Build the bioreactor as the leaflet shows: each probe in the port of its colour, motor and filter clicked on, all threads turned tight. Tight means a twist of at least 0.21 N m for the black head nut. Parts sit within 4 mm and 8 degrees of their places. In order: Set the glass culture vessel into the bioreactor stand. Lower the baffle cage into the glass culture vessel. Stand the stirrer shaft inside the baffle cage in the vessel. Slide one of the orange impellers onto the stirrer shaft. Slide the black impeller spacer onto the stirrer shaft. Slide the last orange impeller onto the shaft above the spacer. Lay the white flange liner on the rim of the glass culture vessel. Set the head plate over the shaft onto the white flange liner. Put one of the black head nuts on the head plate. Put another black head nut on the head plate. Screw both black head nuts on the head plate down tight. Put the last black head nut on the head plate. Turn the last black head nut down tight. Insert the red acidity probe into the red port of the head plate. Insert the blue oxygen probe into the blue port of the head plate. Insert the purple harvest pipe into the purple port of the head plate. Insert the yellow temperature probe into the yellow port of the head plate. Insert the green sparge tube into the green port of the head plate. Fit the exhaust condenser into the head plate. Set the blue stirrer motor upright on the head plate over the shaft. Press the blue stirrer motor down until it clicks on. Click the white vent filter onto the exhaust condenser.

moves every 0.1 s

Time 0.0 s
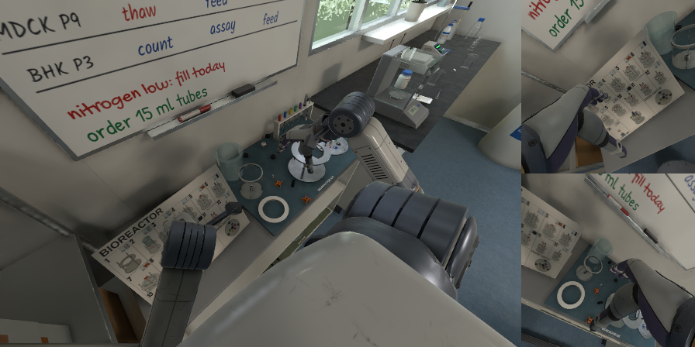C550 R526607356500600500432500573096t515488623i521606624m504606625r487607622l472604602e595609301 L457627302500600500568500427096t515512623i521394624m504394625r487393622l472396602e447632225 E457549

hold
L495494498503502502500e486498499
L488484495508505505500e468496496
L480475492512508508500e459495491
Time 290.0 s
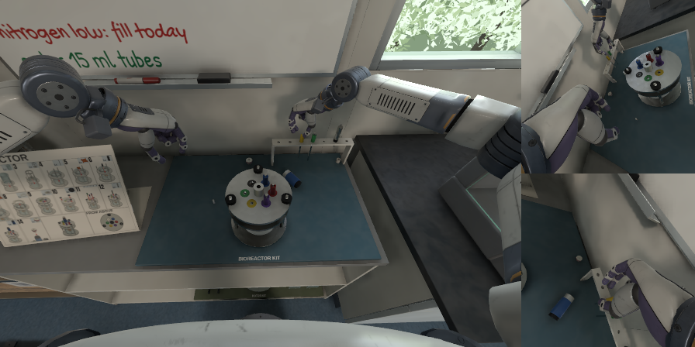C551 R533606385499600501430499571028t515525624i524568625m506568626r490540566l478539559e603551307 L446585337500600500424500435022t515479625i515427626m506457574r490460566l479461560e366559271 E500550

R519510542500519499500
R514516532500514500500
R508521519501509499500
R503517507
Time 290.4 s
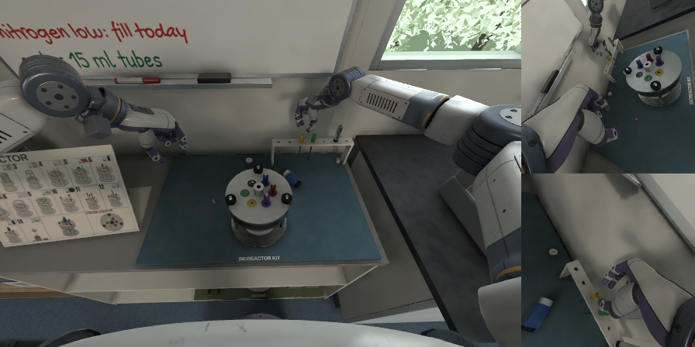C551 R540612400500600500448500586028t515525624i524568625m506568626r490540566l478539559e597554311 L446585337500600500424500435022t515479625i515427626m506457574r490460566l479461560e367559271 E500550

hold
R500501499500500500500
hold
R500500500
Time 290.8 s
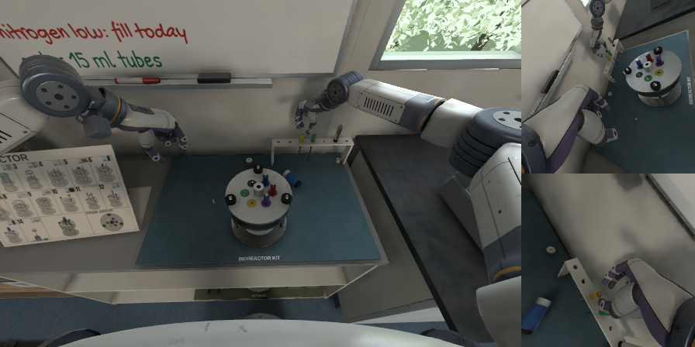C550 R540614401501600501449500586028t515525624i524568625m506568626r490540566l478539559e596555311 L446585337500600500424500435022t515479625i515427626m506457574r490460566l479461560e366559271 E500550

hold
R500504500
R500512499500499501500
R500520499e499508500
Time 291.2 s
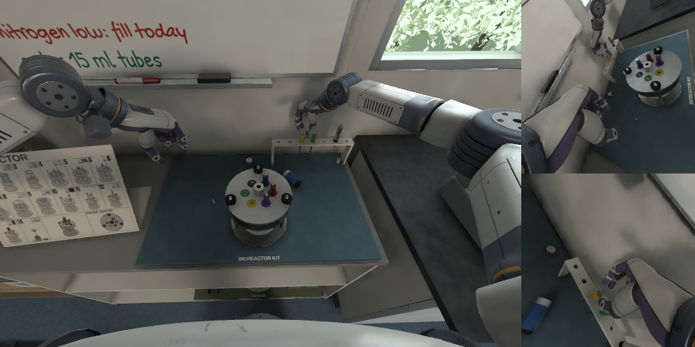C551 R540616401501600501449500586028t515525624i524568625m506568626r490540566l478539559e596556311 L446585337500600500424500435022t515479625i515427626m506457574r490460566l479461560e366559271 E500550

R500523500e498509500
R500518500e497507502
R500511500e498505501
hold
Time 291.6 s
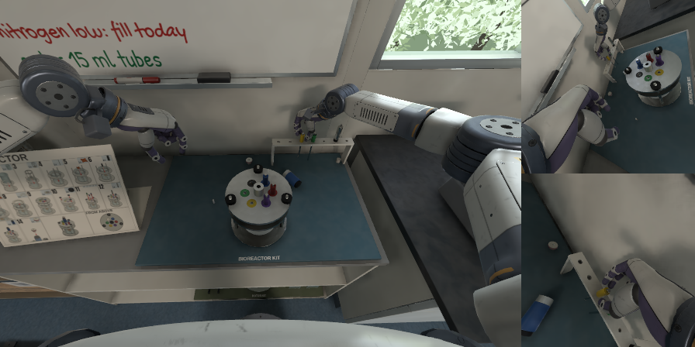C551 R540623400500600501448500586028t515525624i524568625m506568626r490540566l478539559e596559311 L446585337500600500424500435022t515479625i515427626m506457574r490460566l479461560e366559271 E500550

hold
Rt500505500i500495500m500494500
hold
Ri500495500m500494500
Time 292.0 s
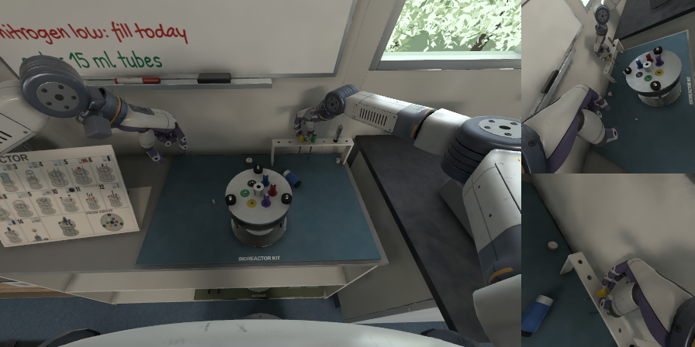C551 R540623400500600501448499586020t515529624i524564625m506564626r490540566l478539559e595559311 L446585337500600500424500435022t515479625i515427626m506457574r490460566l479461560e366559271 E500550

Rt500504500i500495500m500494500
Ri500495500m500494500
Rt500503501i500494500m500494500
Rt500504501i500494500m500494500
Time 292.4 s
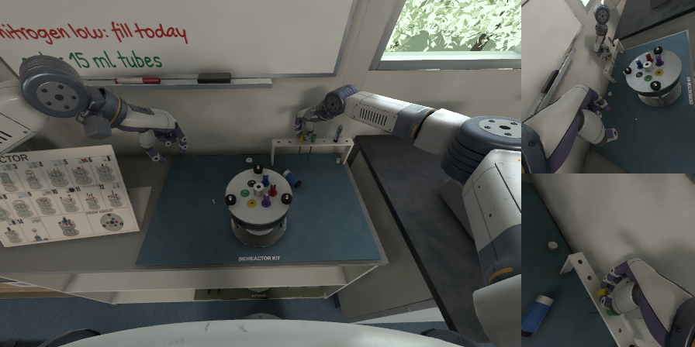C551 R540623400500600501448499586011t515532624i524559626m506558626r490540566l478539559e595559311 L446585337500600500424500435022t515479625i515427626m506457574r490460566l479461560e366559271 E500550

Rt500499500i499494500m500499499
Rt501505498i499498499m500497498
Rt501512496i499496498m500495497r500500498l500501499
Rt502517495i499496497m500493497r500500497l501501497
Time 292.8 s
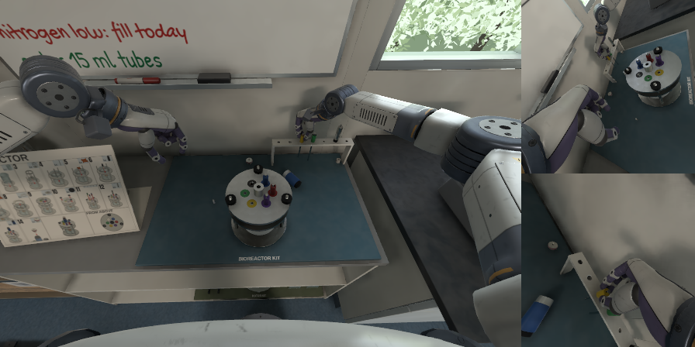C551 R540623400500600501448499586009t515532624i524556626m506556625r490540566l478539559e595559311 L446585337500600500424500435022t515479625i515427626m506457574r490460566l479461560e366559271 E500550

Rt501515496i499494498
Rt501513496m499493497r500500497l501501497
Rr500500497
Rl500500498
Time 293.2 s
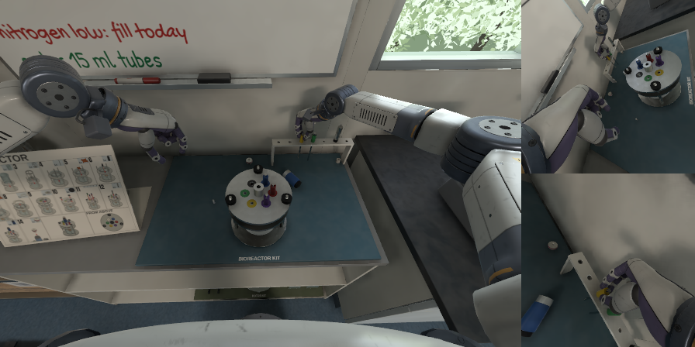C551 R540623400500600501448499586007t515534624i524557626m506556626r490540562l479540556e595559311 L446585337500600500424500435022t515479625i515427626m506457574r490460566l479461560e366559271 E500550

Rr500500497l500500498
hold
R500499500r500501497l500501498
R500495500
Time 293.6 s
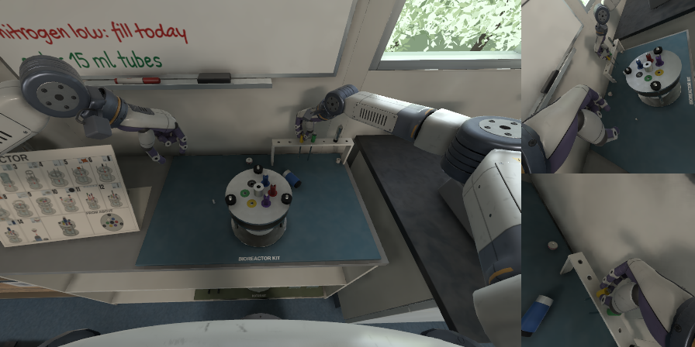C551 R540623400500600501448499586007t515534624i525557626m506556626r490541558l479541553e595559311 L446585337500600500424500435022t515479625i515427626m506457574r490460566l479461560e366559271 E500550

R500488500
R500477500i498493497r500501499l500501499
R501467500
R501459500
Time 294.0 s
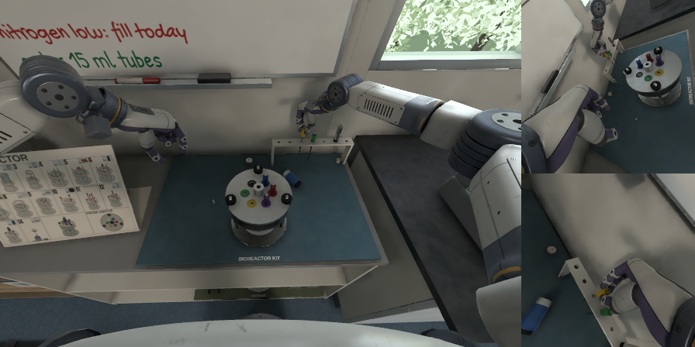C551 R540614400500600501448499586007t515534624i524556625m506556625r490542557l478542552e597556311 L446585337500600500424500435022t515479625i515427626m506457574r490460566l479461560e366559271 E500550

R500456500t500512496r499501499l500500499e502478499
R500455500e502477498
R500456499e500479500
R500455500e499480499
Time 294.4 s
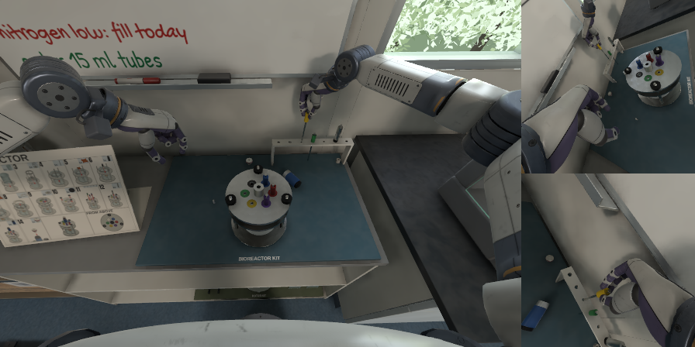C551 R541599400500600501448499586007t515534624i524556625m506556625r490542556l478542551e598548310 L446585337500600500424500435022t515479625i515427626m506457574r490460566l479461560e366559271 E500550

R499455499e499480498
R499455498e498480499
R496457493500499500500e500480497
R489464481500496500500e506482493
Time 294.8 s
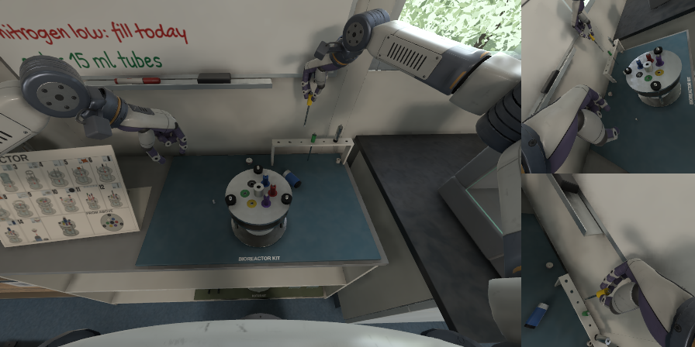C551 R539580399500600501448499585007t515534624i524556625m506556625r490542556l478542551e597540309 L446585337500600500424500435022t515479625i515427626m506457574r490460566l479461560e366559271 E500550

R481472467500494500500
R475481456500492501500
R472487450500491501500
R470491448499490501500t501514496r500501499e514493489
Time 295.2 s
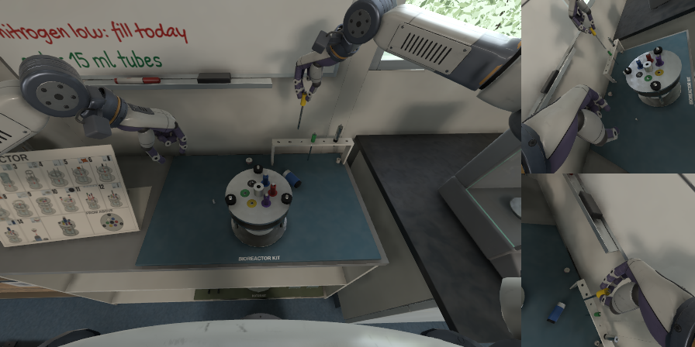C551 R531573385499600502440498580007t515534624i524556625m506556625r490542556l478542551e603536305 L446585337500600500424500435022t515479625i515427626m506457574r490460566l479461560e366559271 E500550

R470492448499490500500t501516495i498492497m500492496e511491490
R470492449500490500500t501518494m500491496e508491492
R470492448500490500500e506492493
R470491448500490501500e503492495
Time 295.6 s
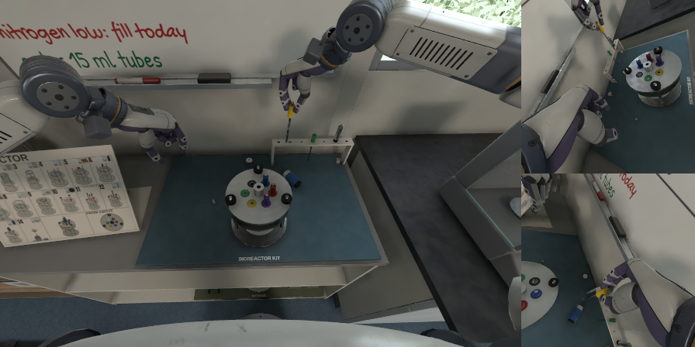C551 R518569362499600502429498570007t515534624i524556625m507556626r490543556l478542551e606532302 L446585337500600500424500435022t515479625i515427626m506457574r490460566l479461560e366559271 E500550

R470492448499490501500e501492497
R470491449499490501500e498491499
R470491448499490501500e495490500
R469491448500490501500e493489501
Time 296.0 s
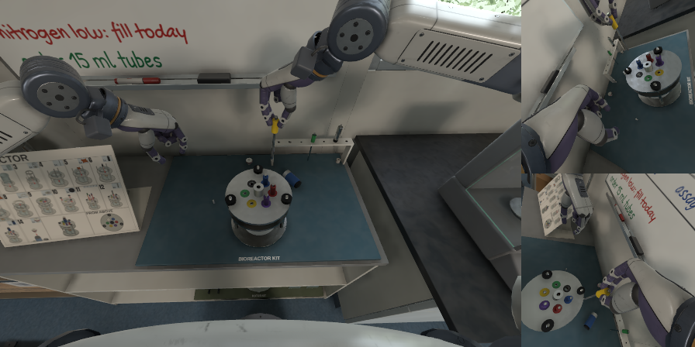C551 R507566342498600502420497561007t515534624i524556625m507556626r490543556l478542551e606529301 L446585337500600500424500435022t515479625i515427626m506457574r490460566l479461560e366559271 E500550

R470492449500490500500
R471496451500491500500
R474503455500492500500
R481516467500494501500
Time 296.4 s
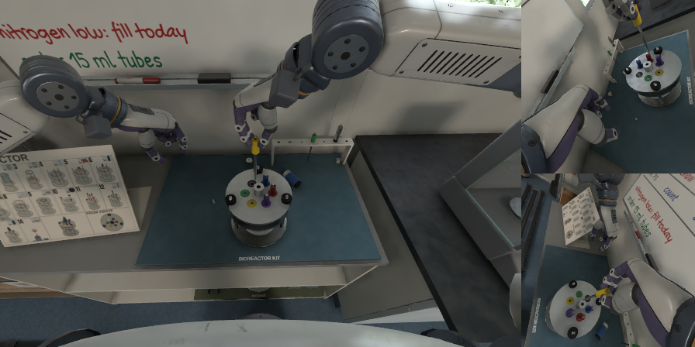C550 R496566324498600502414497551007t515534624i524556625m507556626r490543556l478542551e602525303 L446585337500600500424500435022t515479625i515427626m506457574r490460566l479461560e366559271 E500550

R489527482499496501500e495507506
R496535493
R500536499
R501535500500500500500
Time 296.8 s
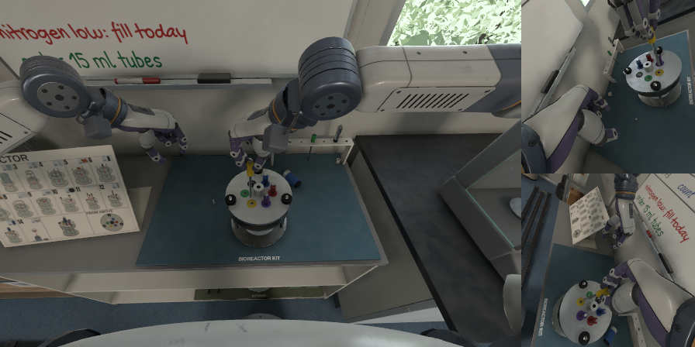C551 R494578321497600501413497549007t515534624i524556625m507556626r490543556l478542551e600529305 L446585337500600500424500435022t515479625i515427626m506457574r490460566l479461560e366559271 E500550

R500530500
R500520499
R499509500
hold
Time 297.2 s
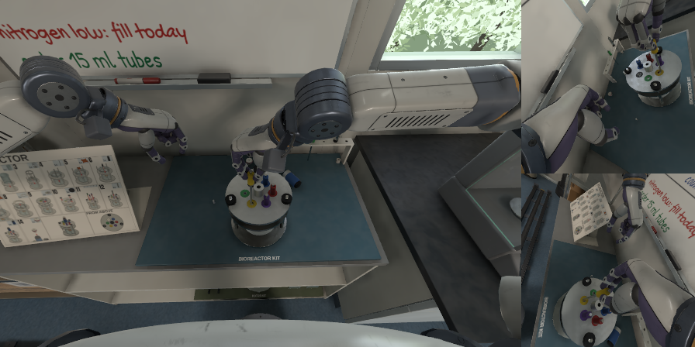C551 R494585321497600501413497549007t515534624i524556625m507556626r490543556l478542551e600534306 L446585337500600500424500435022t515479625i515427626m506457574r490460566l479461560e366559271 E500550

R500500500
hold
R500499500501500499500
R499500501503500497500
R498500501504500497500
R498500501
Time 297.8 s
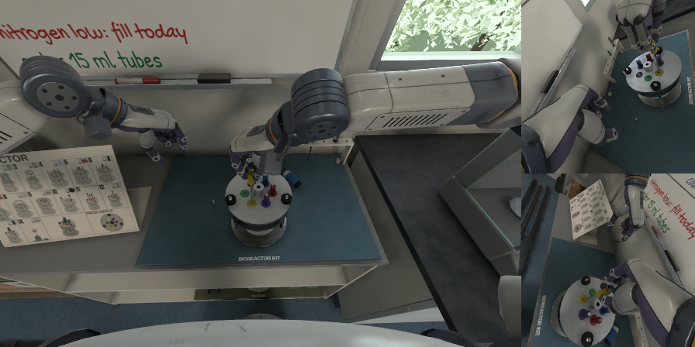C551 R494585321500600504413498549007t515534624i524556625m507556626r490543556l478542551e599533307 L446585337500600500424500435022t515479625i515427626m506457574r490460566l479461560e366559271 E500550

hold
hold
hold
R500503500
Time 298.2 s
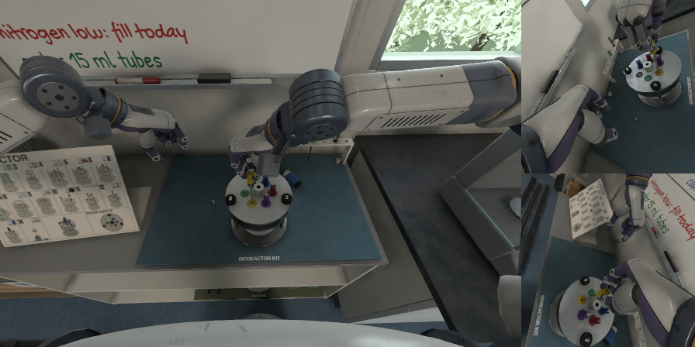C551 R494585321500600505413498549007t515534624i524556625m507556626r490543556l478542551e599532307 L446585337500600500424500435022t515479625i515427626m506457574r490460566l479461560e366559271 E500550

R500507499499500500500
R500510499
R500509499e498502501
R500506500e499499500
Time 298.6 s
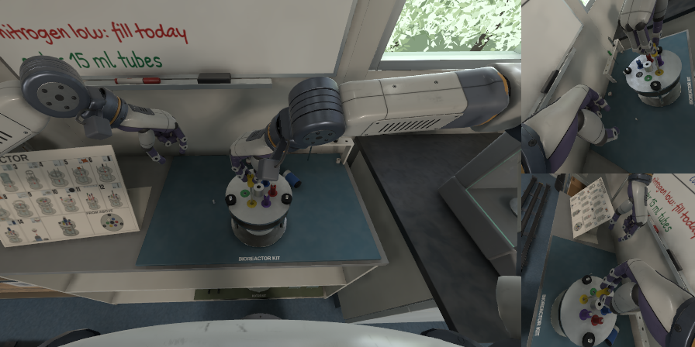C551 R494588321500600504413498549007t515534624i524556625m507556626r490543556l478542551e599534307 L446585337500600500424500435022t515479625i515427626m506457574r490460566l479461560e366559271 E500550

hold
hold
Rt502517494
hold
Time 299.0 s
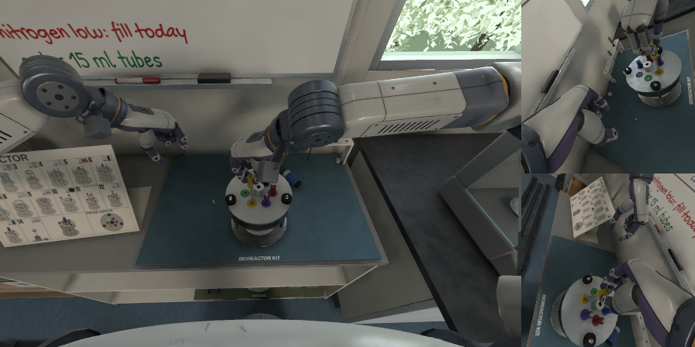C551 R494589321500600504413498549007t515534624i524556625m507556626r490543556l478542551e598533307 L446585337500600500424500435022t515479625i515427626m506457574r490460566l479461560e366559271 E500550

hold
Rt502515495i498493497m499492496
Rt501512497i499494498m499493497
R500507500
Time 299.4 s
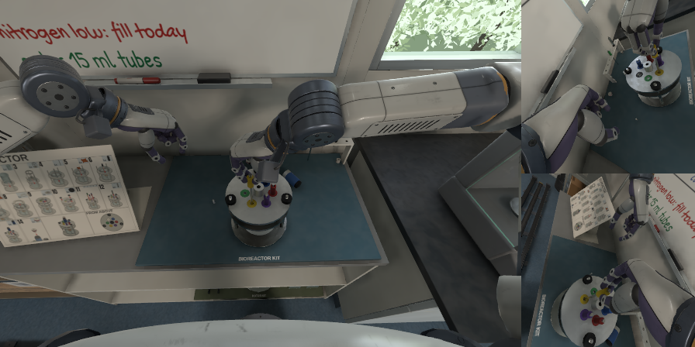C551 R494589321500600504413498549007t515534624i524556625m507556626r490543556l478542551e598533307 L446585337500600500424500435022t515479625i515427626m506457574r490460566l479461560e366559271 E500550

R500519500
R500530500t501512496i498494498
R500535500
R500533500
